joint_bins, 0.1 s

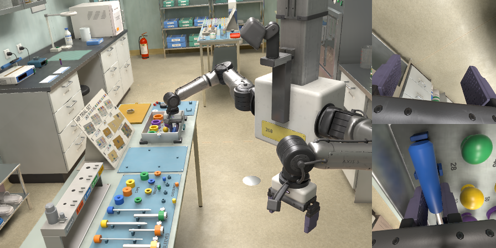R joints 87 126 -105 108 86 -73 -63, 130 -681 26, 0 0 -100, 71 -70 0, 23. L joints 117 57 -104 95 105 -97 37, 525 358 264, 0 0 -100, 0 -100 0, 94. Torso joints 291. Base. Camera 1147 779 864, -55 -73 -42, -77 63 -8

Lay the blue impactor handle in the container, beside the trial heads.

128 128 128 128 128 128 128 90 128 128 128 128 128 128 128 255 128 128 128 128
